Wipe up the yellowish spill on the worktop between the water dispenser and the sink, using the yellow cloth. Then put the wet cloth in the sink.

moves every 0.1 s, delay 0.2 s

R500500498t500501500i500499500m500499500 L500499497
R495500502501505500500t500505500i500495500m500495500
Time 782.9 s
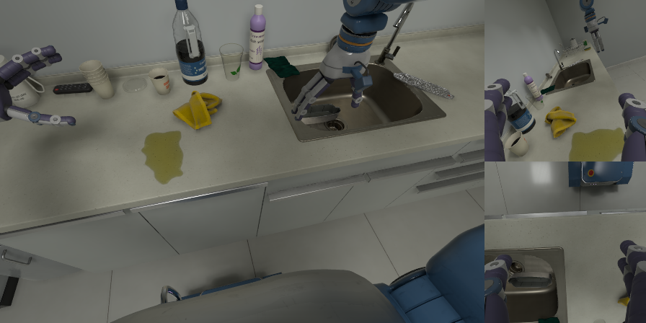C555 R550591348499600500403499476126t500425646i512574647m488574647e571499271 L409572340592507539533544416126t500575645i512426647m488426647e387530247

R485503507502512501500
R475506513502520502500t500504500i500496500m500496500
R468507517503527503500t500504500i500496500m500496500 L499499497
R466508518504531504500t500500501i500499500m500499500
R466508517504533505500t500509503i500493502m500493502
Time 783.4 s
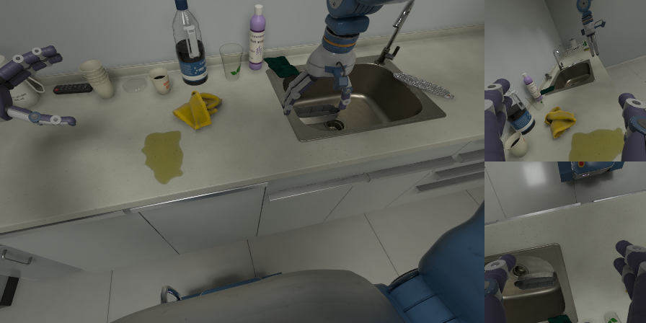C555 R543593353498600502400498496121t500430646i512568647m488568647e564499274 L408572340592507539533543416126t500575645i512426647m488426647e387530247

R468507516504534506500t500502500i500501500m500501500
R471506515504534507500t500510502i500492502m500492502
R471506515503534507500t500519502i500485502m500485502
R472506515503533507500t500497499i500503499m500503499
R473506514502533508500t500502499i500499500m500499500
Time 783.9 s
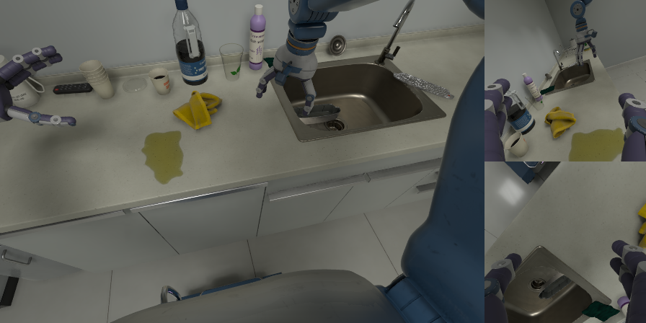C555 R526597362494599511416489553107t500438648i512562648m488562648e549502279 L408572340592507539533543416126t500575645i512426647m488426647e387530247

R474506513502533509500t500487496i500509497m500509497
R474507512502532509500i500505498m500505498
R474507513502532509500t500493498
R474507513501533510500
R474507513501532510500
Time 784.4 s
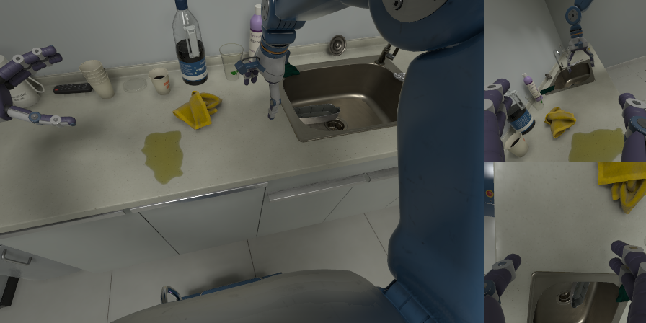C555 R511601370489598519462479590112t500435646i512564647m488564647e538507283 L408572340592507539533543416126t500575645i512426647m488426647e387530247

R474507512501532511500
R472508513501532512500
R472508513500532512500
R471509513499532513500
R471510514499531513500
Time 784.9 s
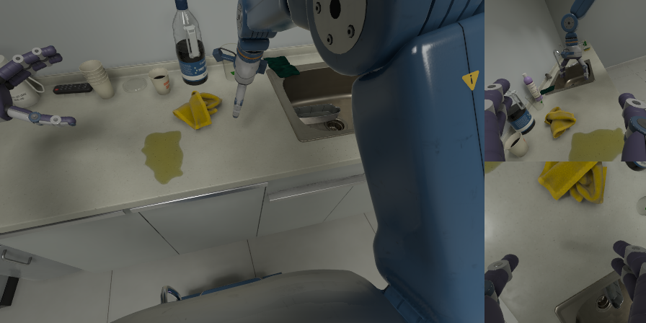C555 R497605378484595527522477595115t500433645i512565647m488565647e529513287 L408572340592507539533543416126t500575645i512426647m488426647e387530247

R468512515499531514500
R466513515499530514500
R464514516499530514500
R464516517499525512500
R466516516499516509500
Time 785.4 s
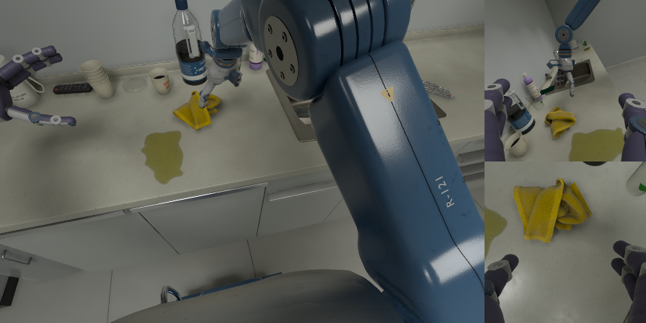C555 R481611388480592534573491568115t500433645i512565647m488565647e521523292 L408572340592507540533543416126t500575645i512426647m488426647e387530247

R473515512500508505500
R481516506499503502500
R490512499
R497506495500499500500
hold
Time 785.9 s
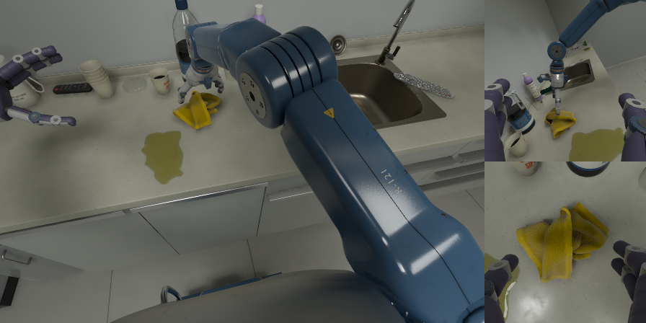C555 R465621396479591536586500551115t500433645i512565647m488565647e515543301 L409572340592507540533543416126t500575645i512426647m488426647e387530247

hold
hold
hold
hold
R504503490
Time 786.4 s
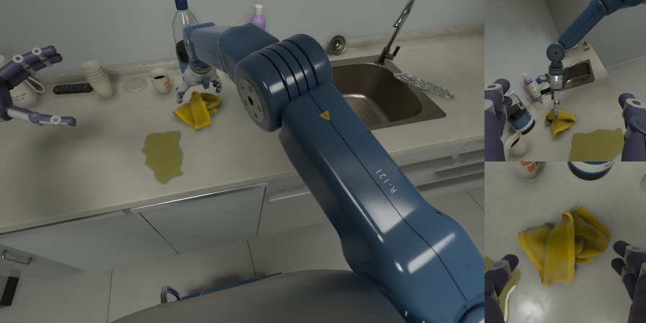C555 R465620397478590537586500551115t500433645i512565647m488565647e515544301 L408572340592507539533543416126t500575645i512426647m488426647e387530247

R504502490
hold
hold
hold
R503515492500500500500t500507500i500495500m500495500
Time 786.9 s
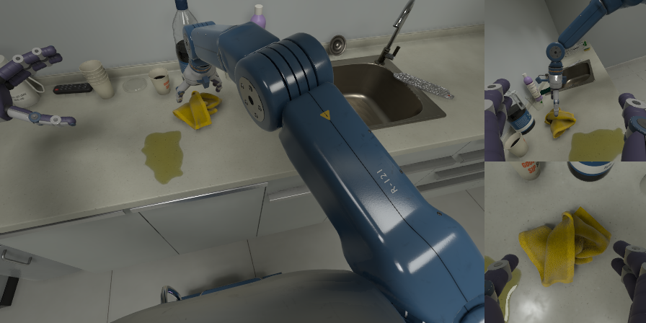C555 R465619397478590537586500551115t500433645i512565647m488565647e515543301 L408572340592507539533543416126t500575645i512426647m488426647e387530247

R502525495501500501500
R501534497502500502500i500495500m500495500
R500535499503500502500i500495500m500495500
R501533497503500502500i500495500m500495500
R501528495t500501500i500495500m500495500
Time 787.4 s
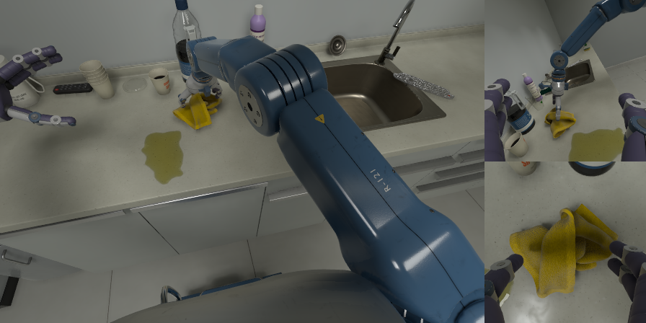C555 R464629399477589540586500551103t500440645i512560647m488560647e515548303 L408572340592507539533543416126t500575645i512426647m488426647e387530247

R502522493501500501500t500502500i500495500m500495500
R503517492501500501500t500503500i500495500m500495500
R504511490t500504500i500495500m500495500
R504507489t500504500i500495500m500495500
Rt500504500i500495500m500495500
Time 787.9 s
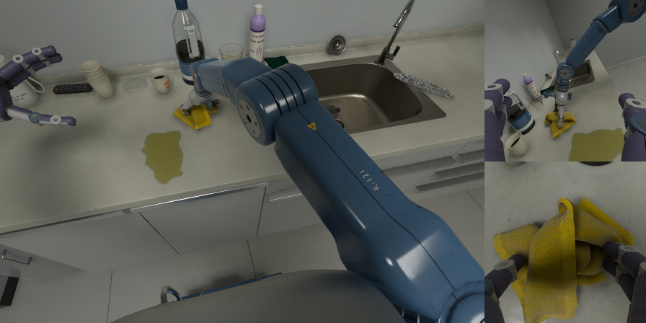C555 R463639401474586544587500550092t500443645i512552647m488553646e515555305 L408572340592507539533543416126t500575645i512426647m488426647e387530247

Rt500504500i500495500m500495500
Rt500502500i500495500m500495500
Rt500499500i500495500m500494500
Ri500495500
Ri500495500m500495500
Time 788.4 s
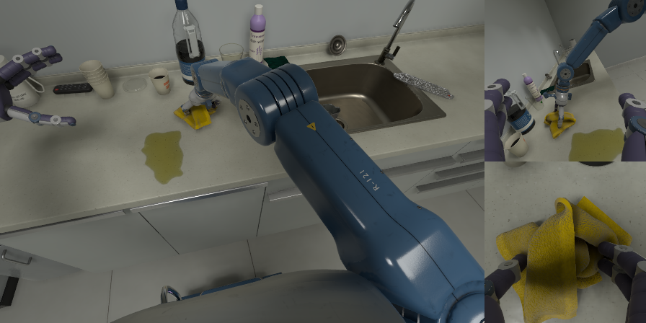C555 R463639401474586544586500550083t500446645i512546646m488546646e514555305 L408572340592507539533543416126t500575645i512426647m488426647e387530247

Ri500495500m500495500
Ri500495500m500495500
Ri500495500m500495500
Ri500495500m500495500
Ri500495500m500495500
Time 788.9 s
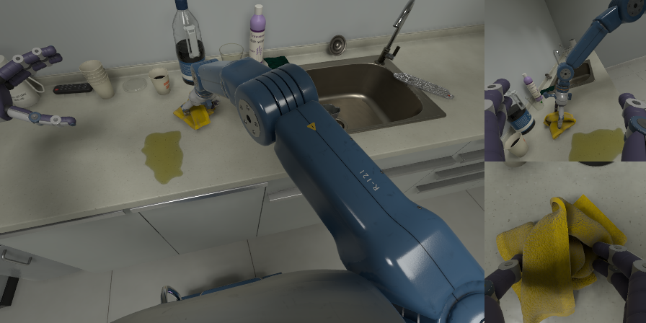C555 R463639401474586544586500550078t500445645i512539646m488540646e514555305 L408572340592507539533543416126t500575645i512426647m488426647e387530247

Ri500495500m500495500
Ri500495500m500495500
Ri500495500m500495500
Ri500495500m500495500
Ri500495500m500495500
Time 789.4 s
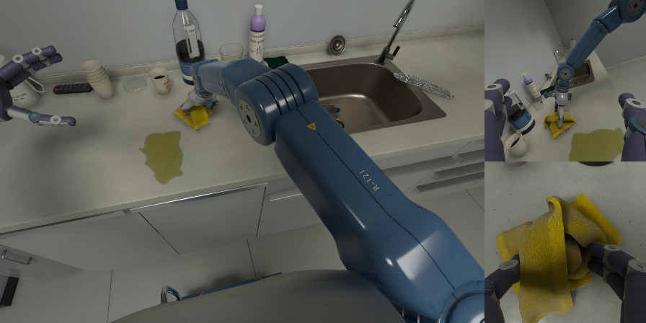C555 R463639401474586544586500550072t500445645i512533647m488534646e514555305 L408572340592507539533543416126t500575645i512426647m488426647e387530247

Ri500495500m500495500
Ri500495500m500495500
Ri500495500m500495500
Ri500495500m500495500
Ri500495500m500495500
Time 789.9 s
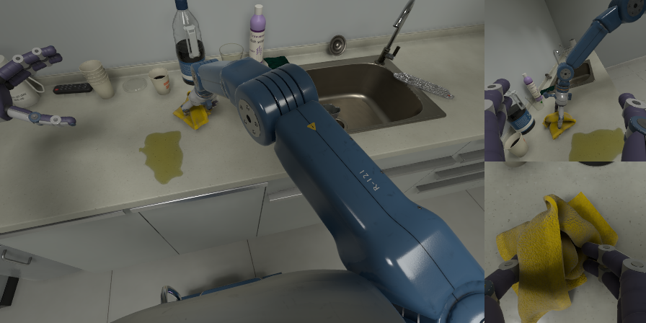C555 R463639401474586544586500550065t500445645i512526647m488528647e514555305 L408572340592507539533543416126t500575645i512426647m488426647e387530247

Ri500495500m500495500
Ri500495500m500495500
Ri500495500m500495500
Ri500495500m500495500
Ri500495500m500495500
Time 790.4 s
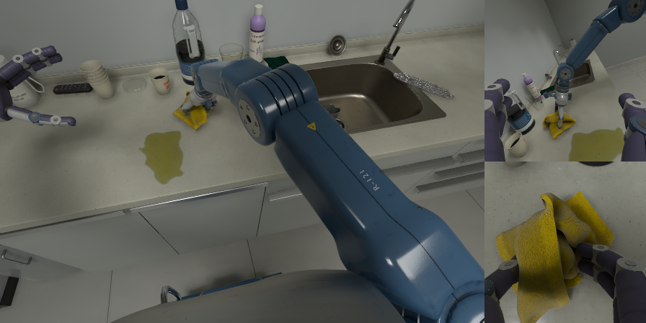C555 R463639401474586544586500550060t500445645i512520647m488523647e514555305 L408572340592507539533543416126t500575645i512426647m488426647e387530247

Ri500494500m500495500
Ri500494500m500495500
Ri500494500m500494500
Ri500494499m500494499
Ri500494499m500494499
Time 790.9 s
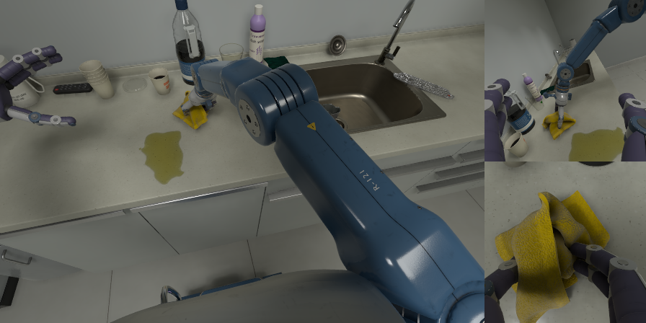C555 R463639401474586544586500550053t500445645i512513647m488516647e514555305 L408572340592507539533543416126t500575645i512426647m488426647e387530247

Ri500494499m500494499
Ri500495500m500495500
Ri500495500m500496500
Ri500495500m500495500
R505507488i500494500m500495500
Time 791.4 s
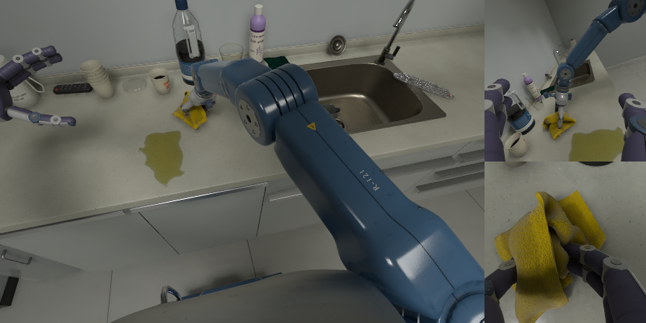C555 R463639401474586544586500550047t500444645i512507647m488509647e514555305 L408572340592507539533543416126t500575645i512426647m488426647e387530247

Rm500495500
R504506488m500494499
Rt500506501i500497499m500499500
Rt500520500i500489495m500491496
Rt500533497i500481489m500483491
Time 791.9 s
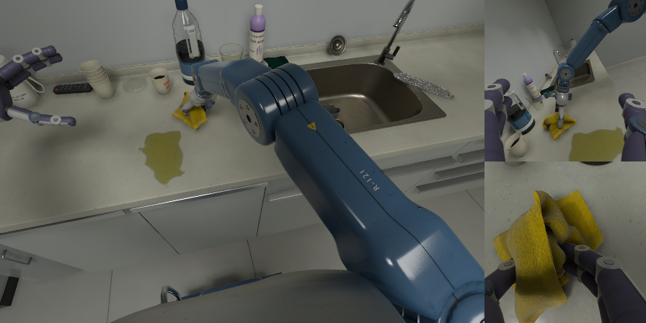C555 R463639401474586544587500550042t500444645i512502648m488504647e514555305 L408572340592507539533543416126t500575645i512426647m488426647e387530247

R503501486497499498500t500539492i500476485m500477486
R501492479495497497500t500533491m500479488
R498483472493493495500t500530491i500482488m500481489
R496480465491486494500t500529492m500482490
R495485463491479494500
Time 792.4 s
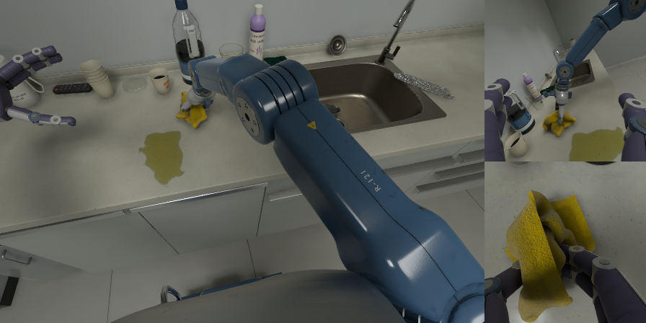C555 R461634397475588540584499554014t500463645i512495644m488495643e513551303 L408572340592507539533543416126t500575645i512426647m488426647e387530247

R497491465492474494500i500483489
R498497467493471495500t500529491
R499500470495470496500
R499503470496470497500t500529491
R499504470496470498500
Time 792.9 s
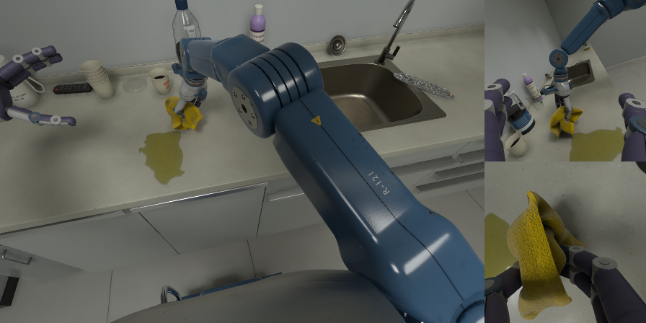C555 R457627386471593522558499582013t500464645i512494644m488494643e513546301 L408572340592507539533543416126t500575645i512426647m488426647e387530247

R499504470497470500500
R500506469498469501500
R499507468498469501500
R498506468497469502500
R498506467497469504500t500528491
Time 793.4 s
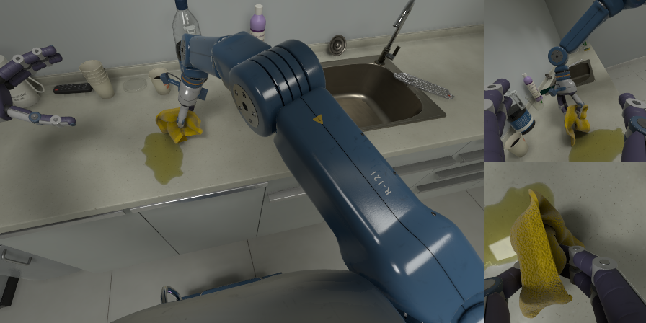C555 R455627375465594504509499600011t500465645i512494644m488494643e513545301 L408572340592507539533543416126t500575645i512426647m488426647e387530247

R498507465496471506500
R497507461495471507500
R496508457493471509500
R494511454491473511500
R493517451489475512500
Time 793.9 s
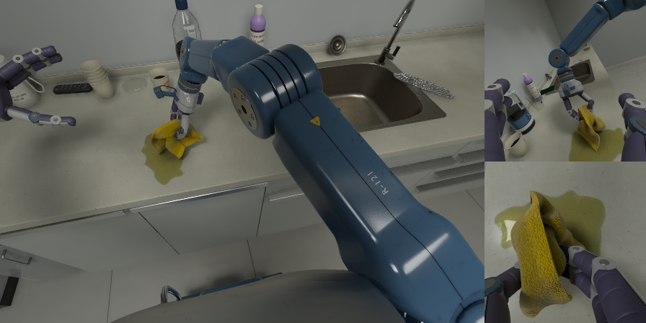C555 R450627363459590483459499591011t500466645i512494643m488493643e513547301 L408572340592507539533543416126t500575645i512426647m488426647e387530247

R494522452488480511500
R496525457489486509500
R499525463491490507500
R501522470493494504500
R502516478495497502500
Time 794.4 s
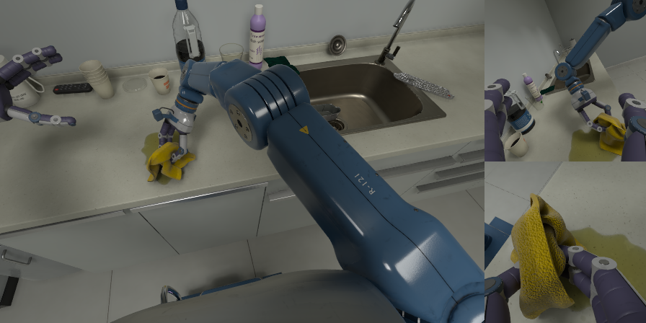C555 R444636344453576455430499571010t500466645i512493643m488493643e511556303 L408572340592507539533543416126t500575645i512426647m488426647e387530247

R503509484497498501500
R505505487
R505504488498499499500
hold
R504504490
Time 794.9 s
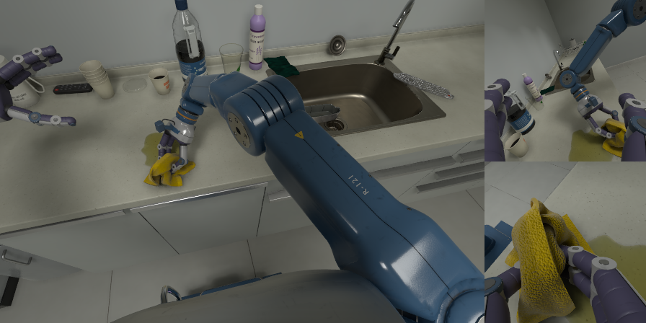C555 R444639341453573451428500569010t500466645i512493643m488493642e510559303 L408572340592507539533543416126t500575645i512426647m488426647e387530247

hold
R504503491499500500500
R503503495500503499500
R501503500501505499500
R500503503502507498500
